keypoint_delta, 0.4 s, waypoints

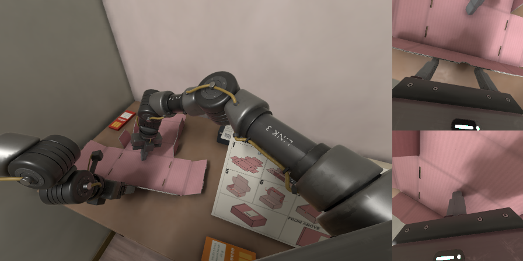R -226 578 404, -31 93 -17, 83 36 42, 0. L -265 531 248, 8 90 42, 98 0 -19, 85. Base. Camera 593, 0 72 70, 100 0 0

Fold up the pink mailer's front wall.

R498512497497499494504502497 L508492552504504491495506492 B500500500
